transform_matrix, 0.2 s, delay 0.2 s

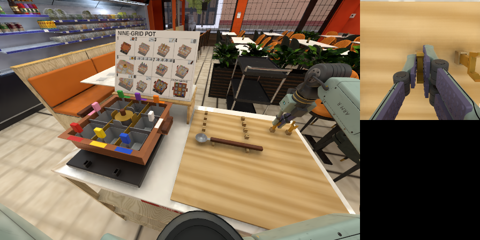R 791 -245 967, 22 3 -97, 12 -99 0, 7. Base. Camera 235 30 1343, 71 27 -65, 36 -93 0
matrix: 0.968 0.117 0.221 0.791 0.114 -0.993 0.029 -0.245 0.223 -0.002 -0.975 0.967; gripper: 0.007
base: 0.000 0.000 0.000

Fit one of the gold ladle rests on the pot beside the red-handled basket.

matrix: 0.967 0.108 0.229 0.759 0.104 -0.994 0.029 -0.196 0.230 -0.004 -0.973 1.012; gripper: 0.000
